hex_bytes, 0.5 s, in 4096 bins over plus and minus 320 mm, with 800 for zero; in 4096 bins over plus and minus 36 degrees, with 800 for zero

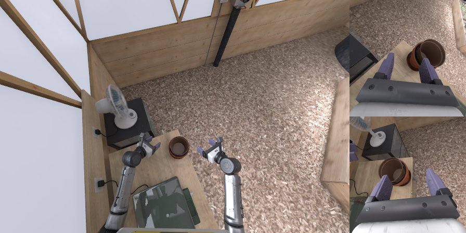R 181 699 150, -49 56 67, 85 13 51, 80. L -128 733 177, 53 57 63, 81 -14 -57, 60. Base. Head 1 64. Camera 1006, 0 90 44, 100 0 0

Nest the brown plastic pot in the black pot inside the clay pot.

done
